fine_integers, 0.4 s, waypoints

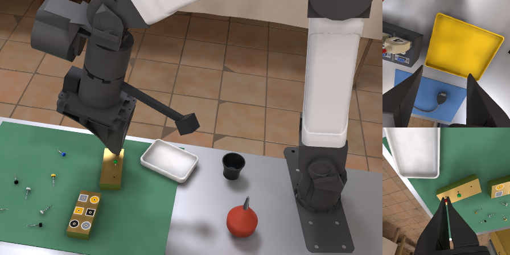R 367 -361 35, 20 -2 -98, 26 97 4, 5. L 397 297 115, -5 -4 -100, 6 100 -4, 75. Camera 320 157 609, -8 -70 -71, -100 4 8
36732,-36131,3470,3884,29088,135,460,39716,29687,11540,-918,-30918,658,7500

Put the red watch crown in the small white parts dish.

36719,-36134,3934,3878,29091,212,386,39716,29685,11540,-919,-30918,658,7500
